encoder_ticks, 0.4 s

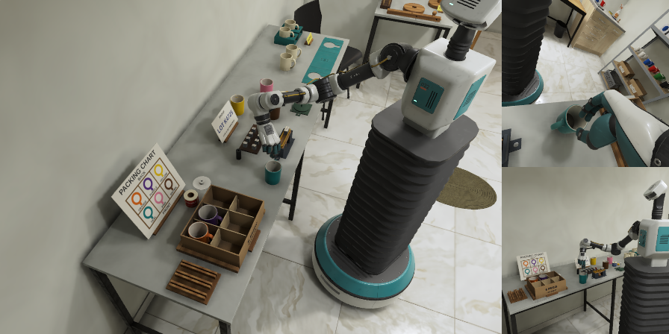R joints 18 42 89 77 -98 -72, 426 -385 148, -1 -3 -100, 20 98 -3, 19, tips 15 30 124, 23 64 126, 6 64 125, -10 40 66, -21 39 60. Torso joints 444. Base. Camera 1197 410 1227, -44 -53 -73, -78 63 1
2256,2529,3056,2920,931,1230,19,15,30,124,23,64,126,6,64,125,-10,40,66,-21,39,60,444,0,0,2048

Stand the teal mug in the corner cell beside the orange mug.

2207,2520,3064,2896,1011,1274,26,15,27,124,23,68,125,6,68,125,-10,40,66,-21,39,60,444,0,0,2048
